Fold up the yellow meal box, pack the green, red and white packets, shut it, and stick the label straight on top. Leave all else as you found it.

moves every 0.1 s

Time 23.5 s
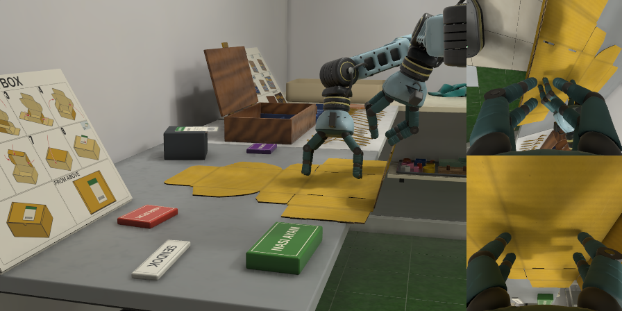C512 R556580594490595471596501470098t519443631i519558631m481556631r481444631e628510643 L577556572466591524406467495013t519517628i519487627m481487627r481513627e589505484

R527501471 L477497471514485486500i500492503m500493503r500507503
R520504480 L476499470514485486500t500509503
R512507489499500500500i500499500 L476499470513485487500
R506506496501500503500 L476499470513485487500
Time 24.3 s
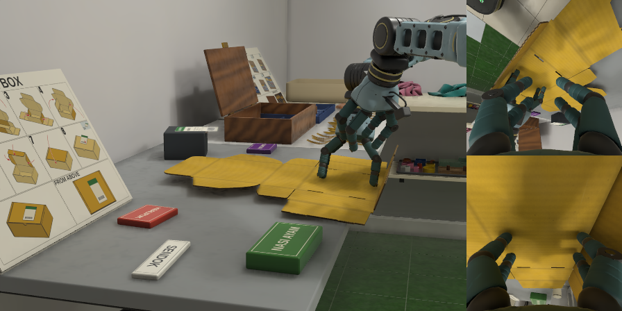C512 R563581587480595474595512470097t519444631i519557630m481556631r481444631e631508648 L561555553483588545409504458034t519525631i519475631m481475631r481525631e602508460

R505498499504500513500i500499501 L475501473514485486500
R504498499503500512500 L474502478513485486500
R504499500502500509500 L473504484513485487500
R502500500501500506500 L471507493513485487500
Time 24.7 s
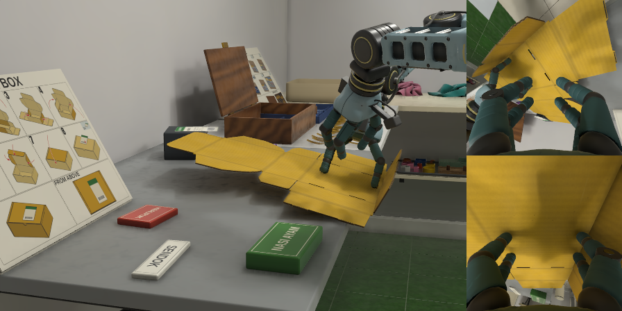C512 R564580587469592477592524470096t519444631i519556631m481556631r481444631e632505651 L552556546488582555420525445034t519525631i519475631m481475631r481525631e606509455

L469509500514484487500
L469511504514484487500
L469511505514484487500
L469511506514485487500
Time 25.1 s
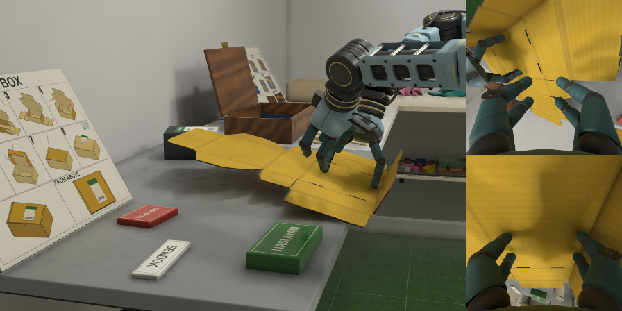C512 R564580587468592478592525471097t519444631i519557631m481556631r481444631e632505651 L542559547490574566436546438034t519525631i519475631m481475631r481525631e604513458

Ri500498501 L469511506514485487500
L469511506514485487500
L470511506513484487500
L470511507513484487500
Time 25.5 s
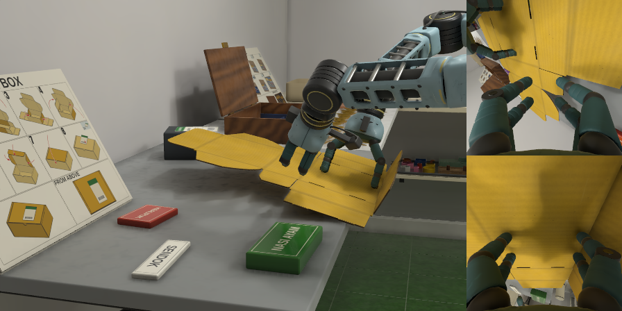C512 R564580587468592478592525471097t519444631i519557631m481556631r481444631e632505651 L531563549489565575455564438034t519525631i519475631m481475631r481525631e601517464

L470512507513484487500
Ri500498500 L470513508513485487500
L472518509512486488500
L475527513510489491500
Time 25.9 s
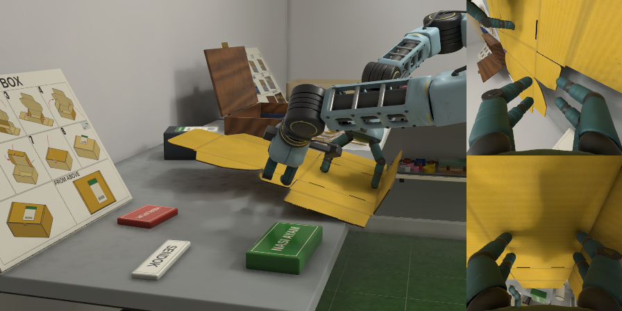C512 R564580587468592478592525471097t519444631i519557631m481556631r481444631e632505651 L521567551485555582476578443034t519525631i519475631m481475631r481525631e598523472

L481535516507492494500
L488529514504495497500
hold
hold
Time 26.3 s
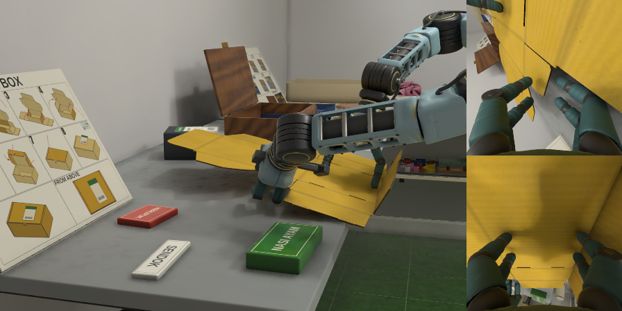C512 R564580587468592478592525471097t519444631i519557631m481556631r481444631e632505651 L516576555482552584482582446034t519525631i519475631m481475631r481525631e596528482

Ri500497501
hold
hold
hold
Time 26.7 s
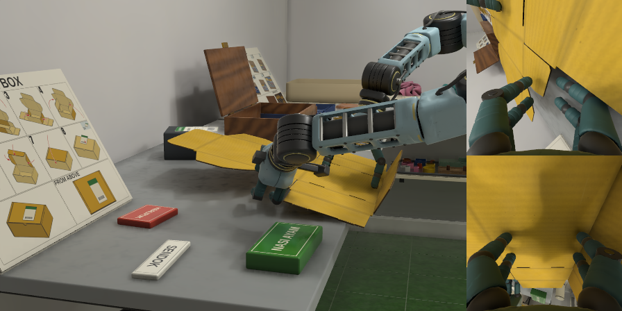C512 R564580587468592478592525471097t519444631i519556631m481556631r481444631e632505651 L516576555482552584482582445034t519525631i519475631m481475631r481525631e596528482

L502499501
L503498501
hold
hold
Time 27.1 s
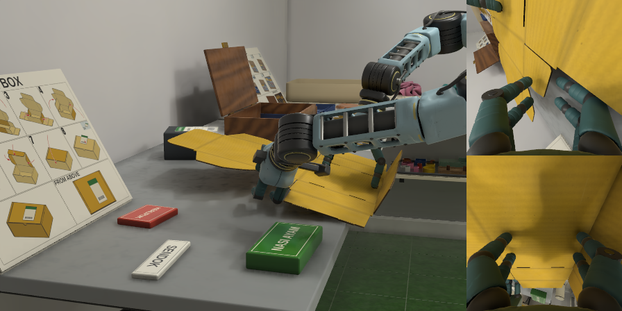C512 R564580587468592478592525471096t519444631i519556631m481556631r481444631e632505651 L517576555482552583482582445034t519525631i519475631m481475631r481525631e596528482

Ri500497501
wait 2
L503498508
L505497515
L507497520
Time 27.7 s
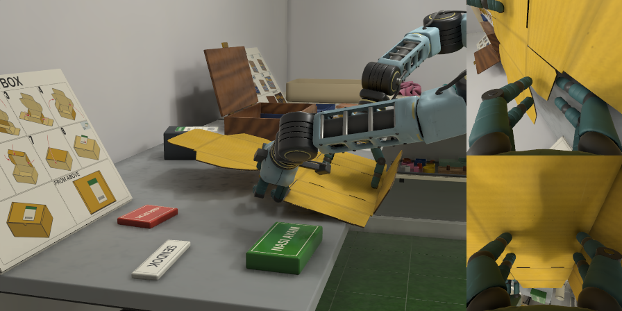C512 R564580587468592478592525471096t519444631i519556631m481556631r481444631e632505651 L517575558482552584482582445034t519525631i519475631m481475631r481525631e596528482

R500501500500500500500 L507497521
R498502500499500496500 L507499517496500500500
R496504499497500490500 L506501512492500501500
R495505499496500487500i500497501 L505502508490501502500
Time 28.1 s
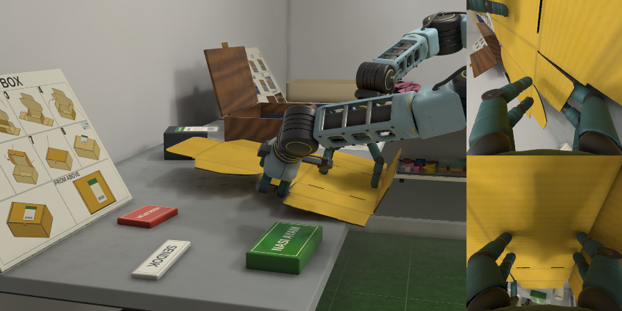C512 R563581587474594476594518470097t519444631i519556631m481556631r481444631e632506650 L519576563482556581482579441034t519525631i519475631m481475631r481525632e595527483

R495505499495500486500 L505502506489501503500
R496506500495500487500 L505503506488502503500
R497507500496500489500 L505502506487502503500t500494500i500506500m500506500r500499499
R499507500497500493500 L505498508484502503500t500488500i500512500m500512500e490479509
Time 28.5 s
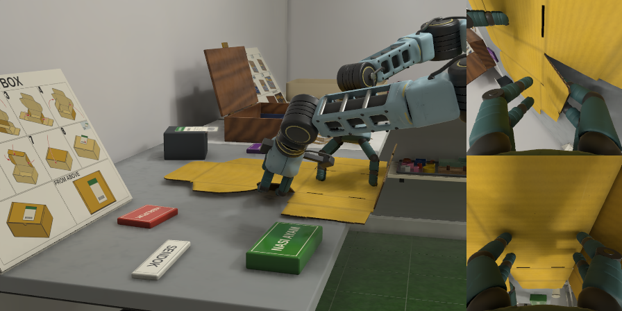C512 R562582587489595472595502470097t519443631i519557631m481556631r481444631e629509645 L520577565481566573478570432029t519523631i519477631m481477631r481527632e594524483

R500508500i500496501 L505493510480502504500t500488500i500512500m500512500
R501509500t500501501 L505490512477502504500t500499500i500504500m500504500r500498500
R501509500 L506491514476502505500t500497498i500506497m500506497r500489498
L505493515476501505500t500491495i500513493m500513493r500480494
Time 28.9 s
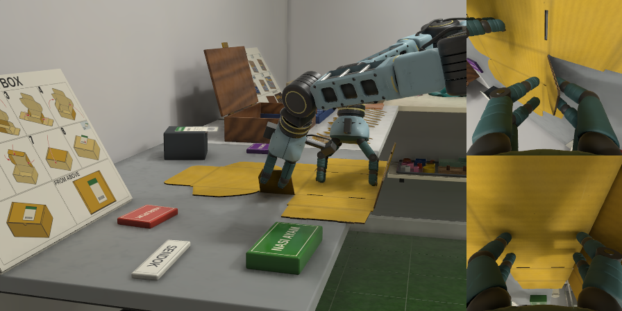C512 R562582587491595471595500470097t519443631i519556631m481556631r481444631e629510644 L522575568479581555473550417015t518518631i519487630m481487630r481521630e590515487

L505495515475501505500t500485493i500518490m500518490r500476491
L504498514475501504500t500489495i500514493r500483493
L503500513475501503500t500489496i500511495m500512494r500487494
Rt500502501 L503502511476501503500i500510496m500512495r500488495
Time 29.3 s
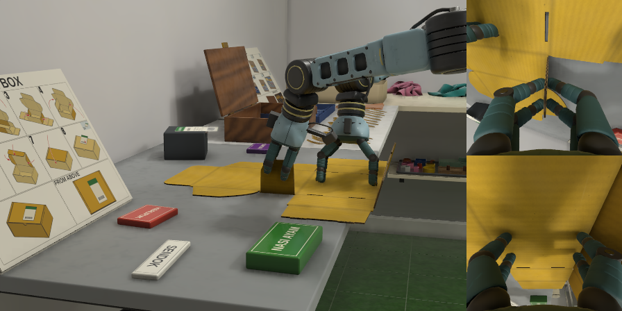C512 R562582587491595472595500470097t519443631i519557631m481556631r481444631e629510643 L523574571476591535471527408000t518510628i519496625m481495626r481509627e587508498

R501510499 L503504510477500503500
L502506508479500501500i500511495
Ri500496502 L500508505483500500500
Rt500503500 L500508503489500499500
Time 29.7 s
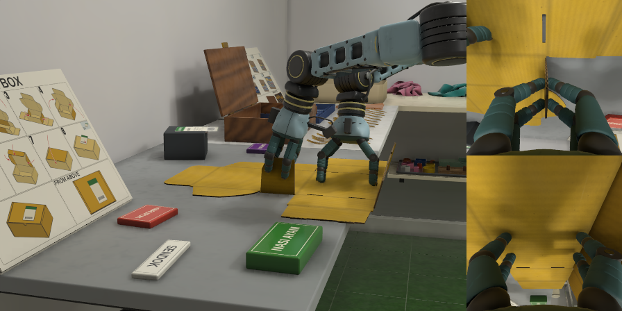C512 R562582587491595471595500470097t519443631i519556631m481556631r481444631e629510643 L523574573474596511470503405000t518509628i519495626m481496626r481509627e588506511

L499508501494500499500
hold
hold
Rt500504501
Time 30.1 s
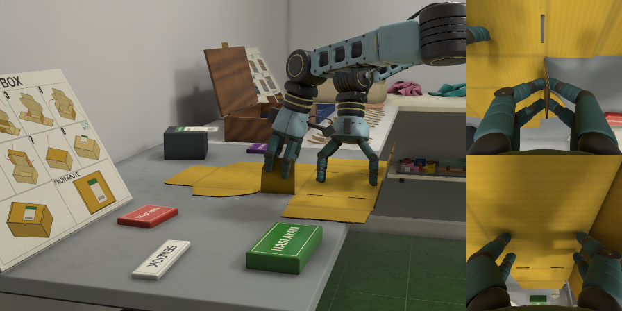C512 R562582587492595471595499470097t518442631i519556631m481556631r481444631e628511643 L523575573474596508470500405000t518509628i519495626m481496626r481510627e588506515

hold
hold
Rt500505501 L504503500501501502500
Ri500497501 L509499498502501506500
L515495496503501510500
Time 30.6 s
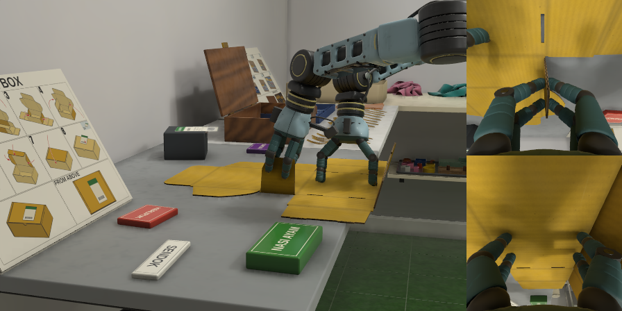C512 R562582587491595471595500470097t518444631i519557631m481556631r481444631e628510643 L524574573471595509470499405000t518509628i519495626m481496626r481510627e588505512

L521492494504500512500
Rt500503502 L526491493505500512500
L529492492505500510500
R501509500i500492502 L530495492504501507500i500513493r500486494
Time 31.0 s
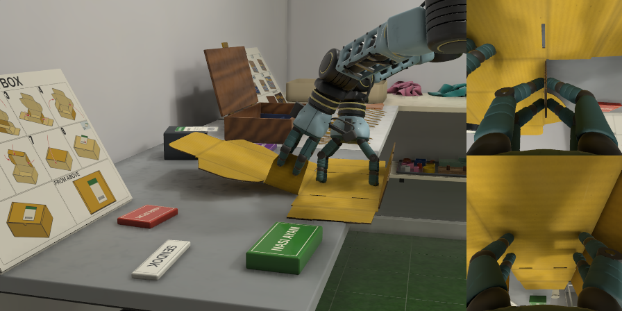C512 R562582587490596472595501470097t517446632i519560630m481556631r481444631e629510644 L529572571457589513470499405000t518509628i519495627m481496627r481510627e587499500

Rt502500501 L530498492
Ri500491503 L530503492
Rt502499500i500490503 L529508492499500496500
Rt502499500i500489503 L528514492498500493500e501499493
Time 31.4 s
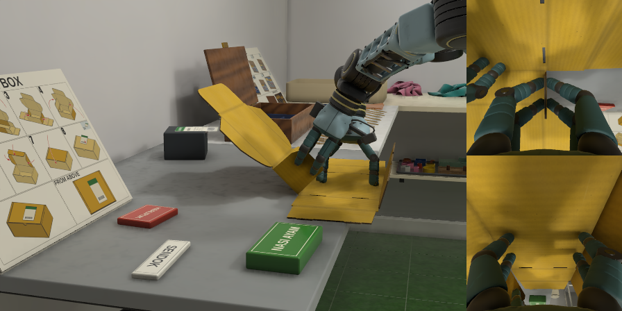C512 R562582587490595472596501471097t517446632i519559631m481556631r481444631e629510644 L539571568454588515470500405000t518509628i519495628m481496627r481510627e588497493

L525518493497499490500
Rt503498499i500488502 L518518497496495487500
L511517502496491485500
Rt503498499i500488502 L507516506497486484500
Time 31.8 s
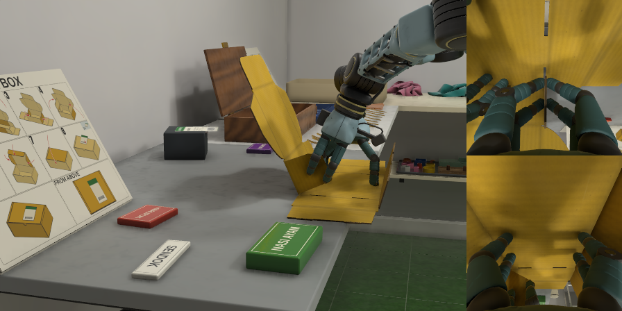C512 R562582587491595472596501471098t518445631i519559630m481556631r481444631e629510643 L544575567462592510474500403000t518509628i519495627m481495627r481509627e587498494

Ri500487503 L506517509497482485500
Rt502499500 L504517510498479486500i500514492r500488495
Ri500487503 L503517510499477487500
L502515511500477489500
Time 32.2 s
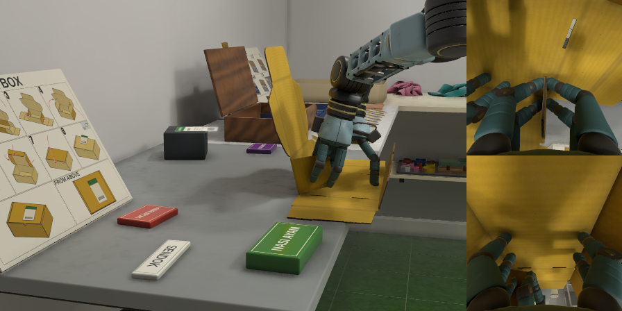C512 R562582587491595471596500471098t519443631i519558631m481556631r481444631e629510643 L546579570476597501499500400000t518509628i519495627m481495627r481509627e587501502

Ri500486503 L501514510501478490500
L500514508501484493500
L500515504
Rt501500501i500485503 L500515502501497497500
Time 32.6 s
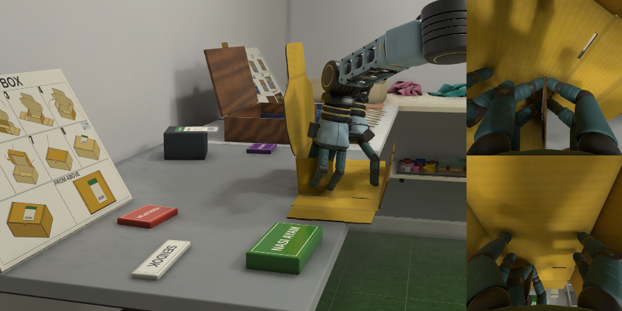C512 R563582587491595471596500471098t519443631i519558631m481556631r481444631e629511643 L546582572483598498516500401000t518509628i519495627m481496626r481509627e587504508

L499515501
L499513501
Li500512493r500487494
Rt500501500i500490502m500499500r500501500
Rt500505501m500493501r500507501
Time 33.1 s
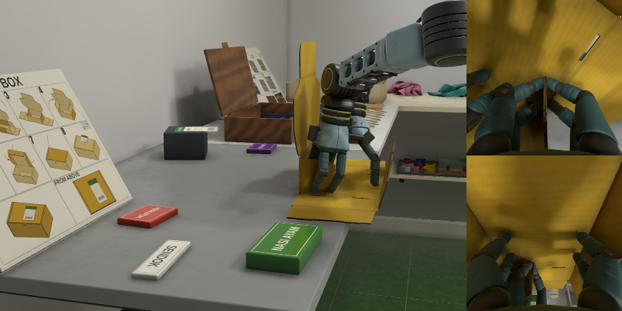C512 R563582587491595471596500471098t519442631i519557631m481556631r481444631e629511643 L546583572483599498516501401000t518508628i519495627m481496626r481510627e588505509

Rt500507501i500488502m500489502r500511502
Ri500488502m500491501
R498503501t500506501i500489502m500496501r500504501 Lt500487494i500519488m500518490r500480489
R498492503t500502501i500494502m500504500r500496500 Lt500486493i500521487m500519488r500478488
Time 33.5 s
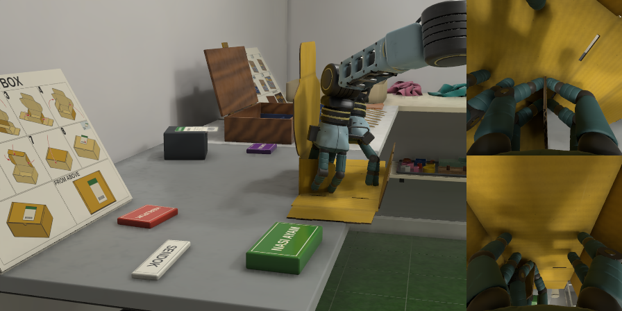C512 R562582587491595472595500470098t518444631i519558631m481547633r481453633e629511643 L546583572483599498516501401000t518508628i519495627m481496626r481510627e588506509

R501487515t500500501i500499501m500509499r500491499
R507487534t500496499i500504499m500510498r500490498 Li500521487m500519488r500478488
R513492551499499500500t500497499i500505499
R517497560
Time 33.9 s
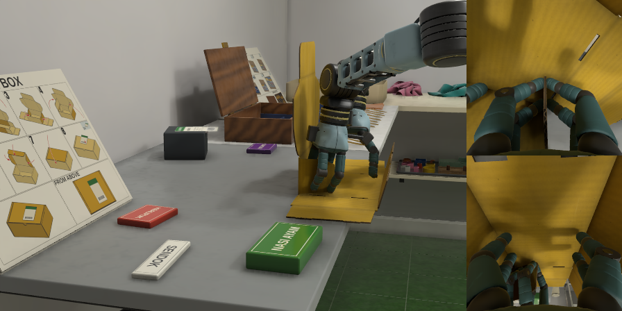C512 R564579595490595471595501470098t518443631i519557631m481556631r481444632e632508651 L546583572484599498516501401000t518508627i519495627m481496626r481509627e587505509

R518499563e528494538
R518500564500499499500
R518500564r500499500
R518501564500499500500
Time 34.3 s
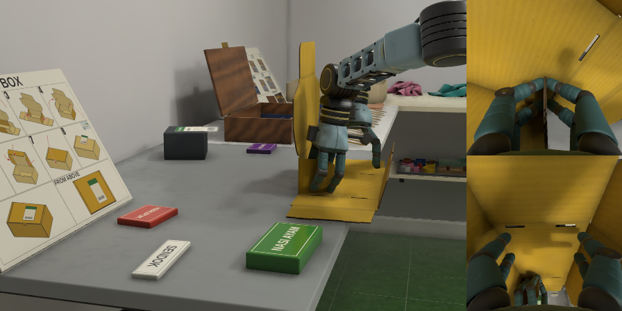C512 R570578616490595470596501471099t518442631i519558631m481557631r481443631e642507663 L546583572484599498516500401000t518508627i519495627m481496626r481509627e588505509

R519501564500499500500
R520501563
R525500557501499499500t500503501i500497501m500496501r500504501
R535499548t500508501i500488502m500487502r500512502
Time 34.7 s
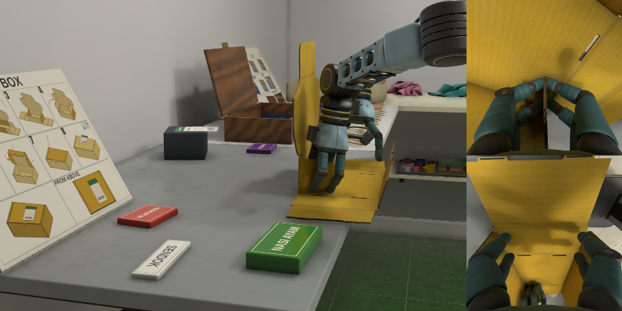C512 R577578637490595470596501472099t518443631i519558631m481557631r481442631e653507672 L546583572484599498516500401000t518508627i519495627m481496626r481509627e587505509

R545499529t500503501i500495501m500495501r500504501
R553499508t500508501i500487501m500487501r500512501
R543500484t500498499i500503499m500505499r500497499
R520500463
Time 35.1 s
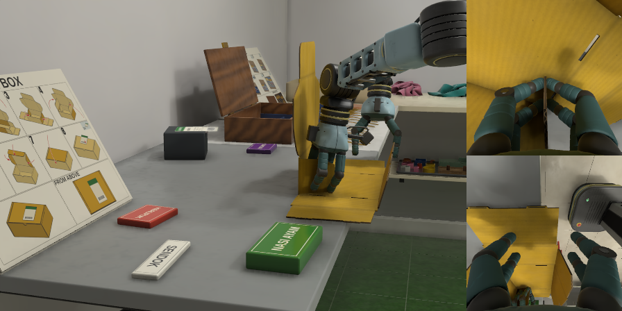C512 R592578643490595471596501472082t518450632i519548633m481547633r481452633e668505679 L546583572484599498516500401000t518508627i519495627m481496626r481509627e588505509

R491501461e479499492
R467501474i500504499e464500485
R455501487r500498499
R452502490
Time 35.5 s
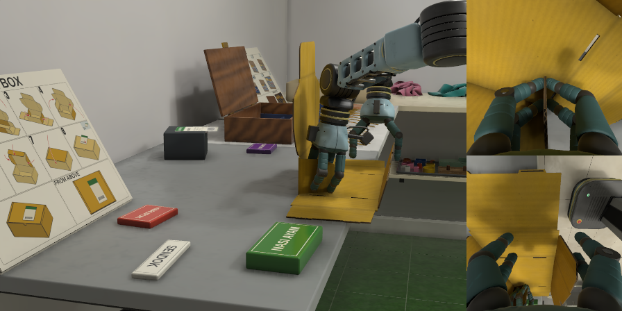C512 R586578633491595471596500472092t518446631i519554631m481555631r481446632e659505676 L546583572484599498516500401000t518508627i519495627m481496626r481509627e587505509

R456504479503500499500
R461507462509500498500m500499500
R470509447516500496500m500498500
R479509438519501496500
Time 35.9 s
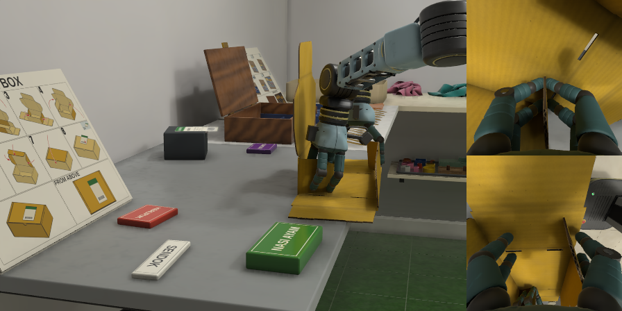C512 R575580627494597475596499473093t518446631i519555631m481561630r481445631e644506665 L546583573483599498516500401000t518508627i519495627m481497626r481510627e587505509

R489507443518501497500m500489502
R498505460m500488502
R500502490503501501500i500493501m500489502
R498498523493501503500i500493501m500490502
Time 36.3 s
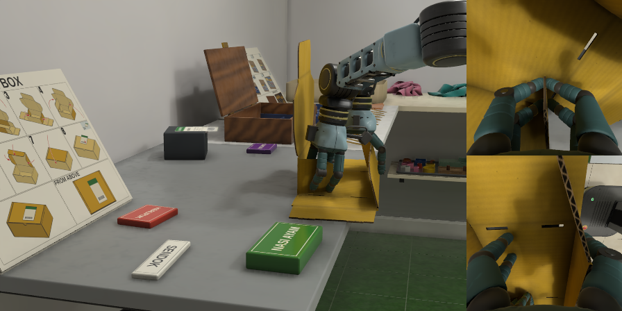C512 R572582610498600492596500473095t518446631i519557630m481557630r481445631e635505654 L545583573484599499517501401000t518507627i519494627m481497626r481510627e587505509

R499494548485501505500i500494501m500491502
R505491563481500506500
R511491569483500505500t500503500i500495501m500493501r500505501
R513494571489500503500t500507501i500491501m500489501r500511501e539501531
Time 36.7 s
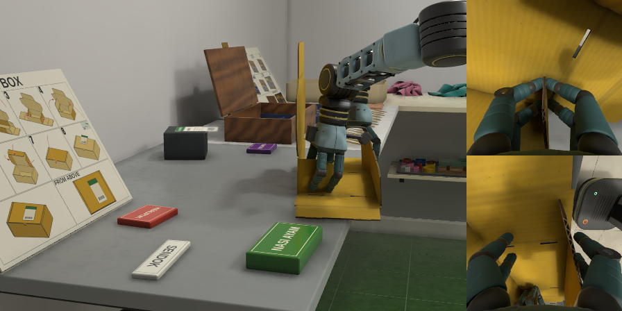C512 R572580624493597477596500473090t518446631i519552631m481554631r481445631e646507667 L545583573483599498517501401000t518507627i519494627m481497626r481510627e587505509

R505496568t500513501i500482501m500479501r500520501
R490498561t500519501i500471499m500469499r500530499
R473499546t500514500i500477499m500476499r500523499
R457500529t500496499i500509499m500509499r500491499
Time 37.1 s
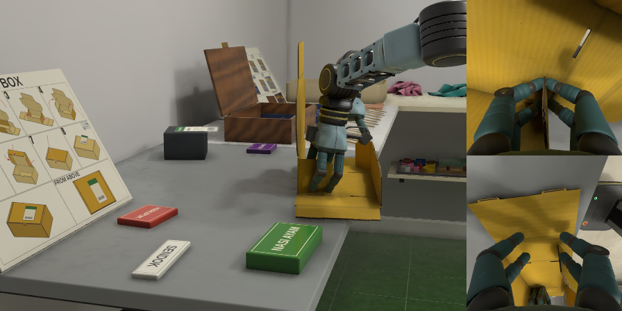C512 R571578648492595470596500473047t518464632i519527632m481528632r481472632e649508669 L545583573483599498517501401000t518507627i519494627m481497626r481510627e587505509

R455500503t500492499i500517499m500517499r500484499
R463500475m500517499
R477501465m500507499
R489500472m500502500r500497500
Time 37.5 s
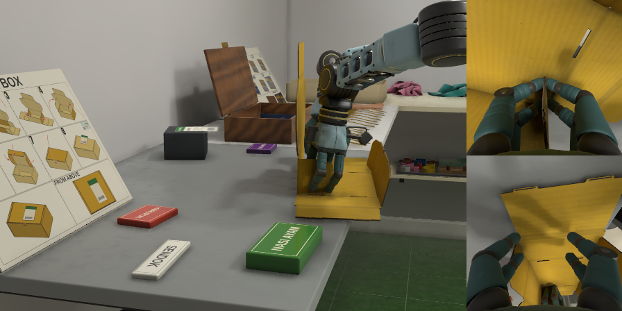C512 R559578646492595470596499473070t518457631i519542631m481543631r481458631e638510658 L545583573483599498517501401000t518507627i519494627m481497626r481510627e587505509

R495500486i500501500
hold
hold
Rr500499500
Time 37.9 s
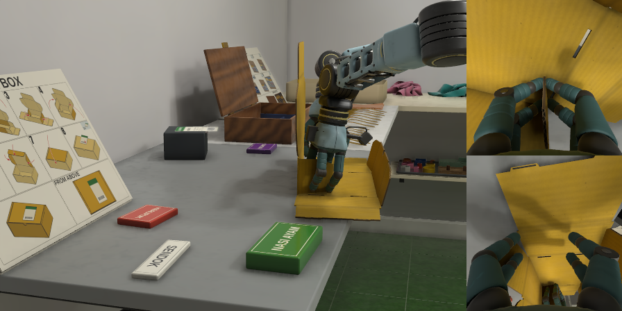C512 R557578641491595470596500473072t518456631i519544631m481544631r481456631e637510657 L545583573483599498517501401000t518507627i519494627m481497626r481510627e587505509

hold
hold
Rr500499500
R499501499
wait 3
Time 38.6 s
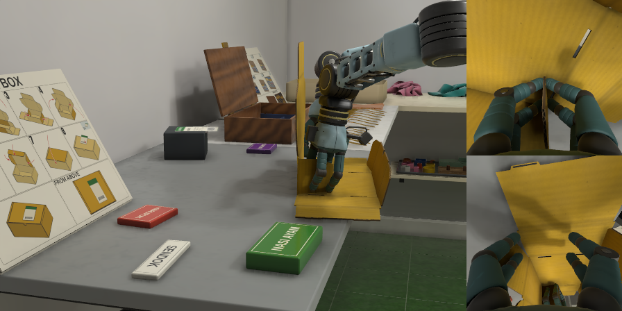C512 R557578641491595470596500473072t518456631i519544631m481544631r481456631e637510656 L545583573483599498517501401000t518507627i519494627m481497626r481510627e587505509

R517500492502500502500t500497500i500502500m500502500r500496500
R535501483503500503500t500494500i500506500m500506500r500492500
R544501473506500506500t500493500i500507500m500507500r500490499
R541501465507500508500r500493500
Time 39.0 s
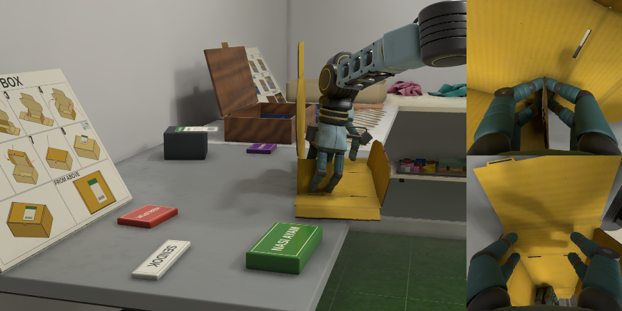C512 R565579638488596474596505472081t518451631i519548631m481548631r481450631e644507665 L545583573483599498517501401000t518507627i519494627m481497626r481510627e587505509

R527500453508500509500t500497500i500504500m500504500r500497500
R511499443507500509500t500496500i500504500m500504500r500498500
R494499439506501508500i500504500e479492483
R482499443505501506500i500505500
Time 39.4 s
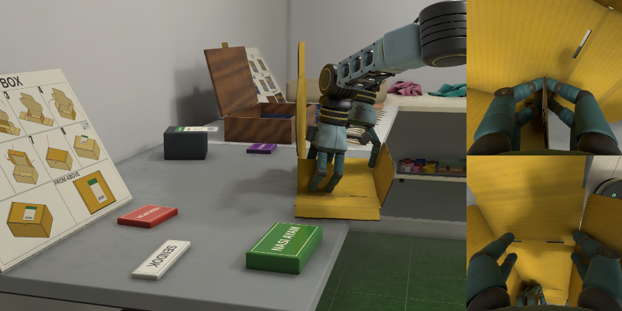C512 R570579622477596483595517473089t518447631i519551631m481553631r481446631e646504667 L545583573483599498517501401000t518507627i519494627m481497626r481510627e587505509

R478500459
R478500478m500501500
R485500492i500501500
R494500501m500499500r500501500
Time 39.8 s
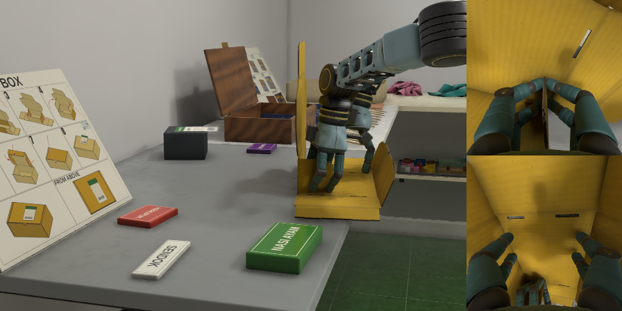C512 R564579611475596486594520473093t518446631i519555631m481554631r481446631e639504659 L545583573483599498517501401000t518507627i519494627m481497626r481510627e587505509

R511500515499500499500t500504501i500494501m500493501r500507501
R526500531497499497500t500502500i500497500m500498500r500502500
R531500548494499495500t500503500i500495501m500495501r500506501
R528499555491499493500t500500499i500500499m500502499r500498499
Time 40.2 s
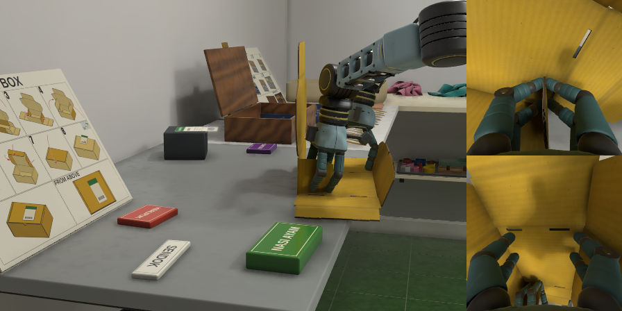C512 R569579619477596483595518473087t518449632i519552632m481550632r481450631e645504666 L545583573483599498517501401000t518507627i519494627m481497626r481510627e587505509

R518500543492499494500e528517520
Re519528510
Ri500503499r500499500e513538502
R501500503i500503499e510542497
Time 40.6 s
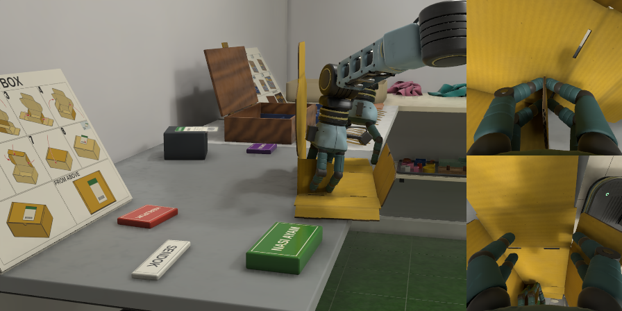C512 R574578630482595476596511473086t518448631i519551631m481552631r481448631e653511671 L545583573483599498517501401000t518507627i519494627m481497626r481510627e587505509

Ri500503499e508543493
Re507544489
Ri500503500e505544485
Re504545480
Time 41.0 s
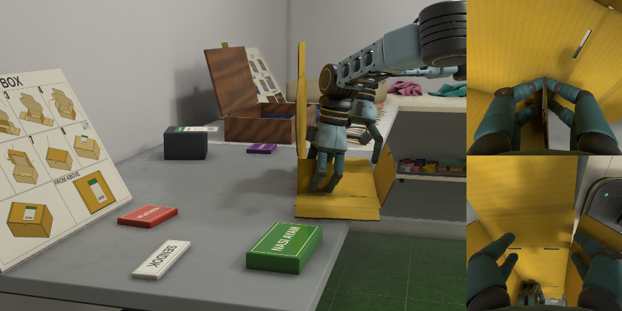C512 R574578630483595476596511473088t518448631i519552631m481552631r481448631e655525668 L545583573483599498517501401000t518507627i519494627m481497626r481510627e587505509

Re503545476
Re502544471
Re500543466
Re498540461
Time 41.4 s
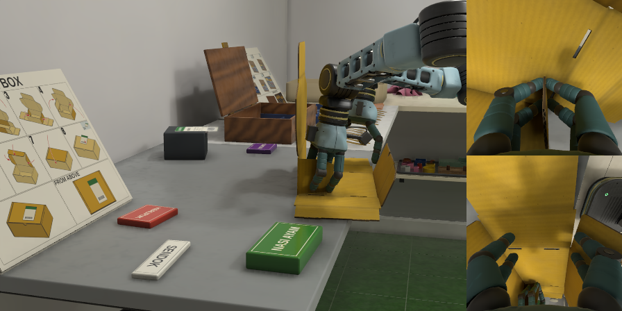C512 R574578630482595476596511473089t518448631i519553631m481552631r481448631e657540660 L545583573483599498517501401000t518507627i519494627m481497626r481510627e587505509

R500501499i500501500e496537457
Re494533453
R503498507503497502500t500513500i500488500m500487500r500512500e499523468
R509493521507492505500e509509496
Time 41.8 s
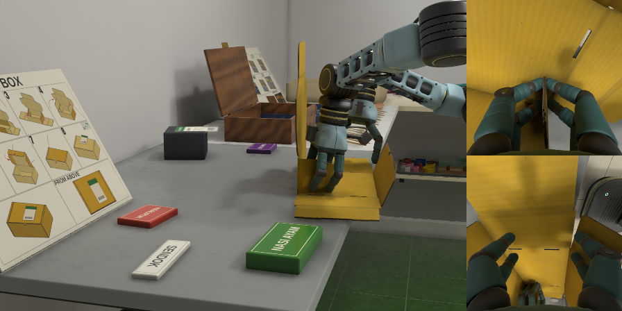C512 R574578631482595476596511474084t518451631i519551631m481550631r481450631e656551647 L545583573483599498516501401000t518507627i519494627m481497626r481510627e587505509

R514488530511486509500t500512500i500488500m500488500r500512500
R517486529513483511500i500495500m500495500r500505500
R518487521513482511500i500495500m500496500r500504500
R518489514513481511500t500502500m500496500r500503500
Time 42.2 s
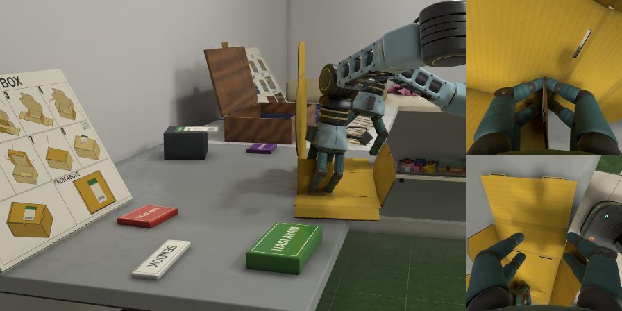C512 R579574640475595484597524492062t518462631i519541631m481539631r481461631e663551653 L545583573483599498517501401000t518507627i519494627m481497626r481510627e588505509

R517490510513481511500t500506499i500491499m500491499r500509499
R517490509513481511500t500509499i500487499m500487499r500514499
R517491508512481512500t500499500i500499500m500501500r500499500
R518493507512481512500
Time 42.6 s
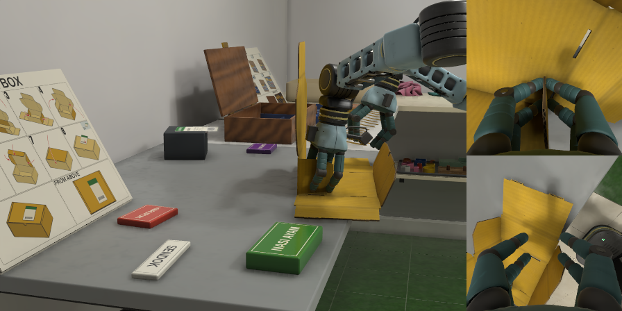C512 R584571644466594491593535514046t518469630i519531631m481530630r481470631e673550659 L545583573483599498517501401000t518507627i519494627m481497626r481510627e588505509

R519499505512481511500t500494501i500506501
R520507503513481511500r500497500
R521514501513481511500i500502500r500499500e545497508
R522519500513482511500
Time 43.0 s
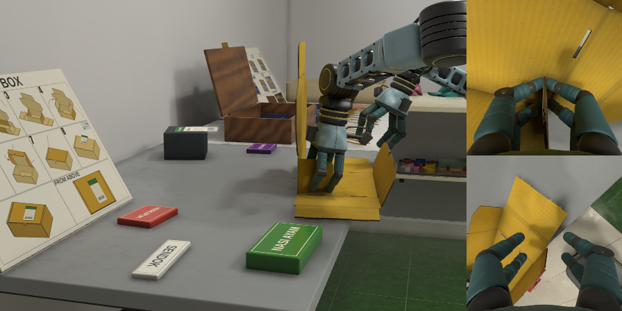C512 R591572646454588496580544542057t518463631i519537631m481536631r481463631e686549664 L545583573483599498517501401000t518507627i519494627m481497626r481510627e588505509

R522521500512482511500
R522522499512481511500
R522522499512481512500
R522522498513481512500
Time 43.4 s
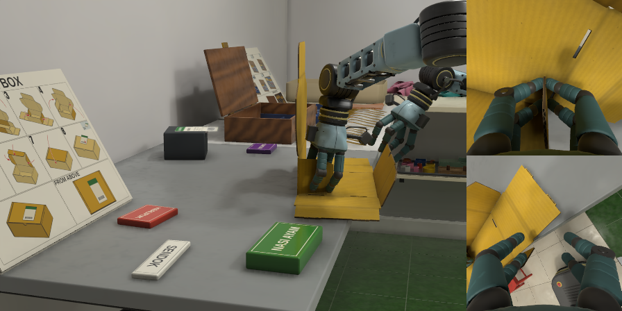C512 R598579646443582497563546563058t518463631i519537631m481537631r481463631e702545665 L545583573483599498517501401000t518507627i519494627m481497626r481510627e588505509

R522522498513481512500
R522522498513481511500
R522522499513481511500
R522523499513481511500
